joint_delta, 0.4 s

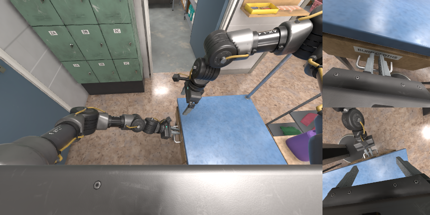R joints 99 25 -108 116 -63 1 91, 456 -113 1052, 0 20 -98, 100 -2 0, 110. L joints 47 14 -106 79 -7 -2 47, 403 -104 800, 6 -82 -58, -100 -7 0, 14. Torso joints 865. Base. Head 0 58. Camera 119 1 1546, 53 0 -85, 0 -100 0

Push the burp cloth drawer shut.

R500501500500500500499500 L498489503491500499501499 B500500500 E500500
